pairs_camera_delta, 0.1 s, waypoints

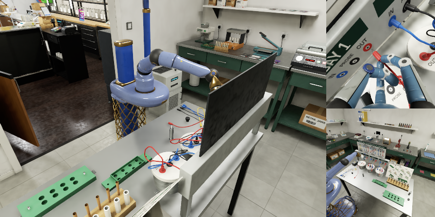R 328 60 1051, 25 95 -20, -77 32 56, 15, tips 0 28 100, 9 4 143, -9 4 144. Base. Camera 794, 2 -86 -51

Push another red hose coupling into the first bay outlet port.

position x=+8 y=+0 z=-5 rotation rx=-0.4 ry=-0.1 rz=-0.6 grip=-15 thumb thumb_x=+0 thumb_y=+0 thumb_z=+0 index index_x=-14 index_y=-1 index_z=-8 middle middle_x=+15 middle_y=-2 middle_z=-8 | base forward=+0 left=+0 turn_left=+0.0
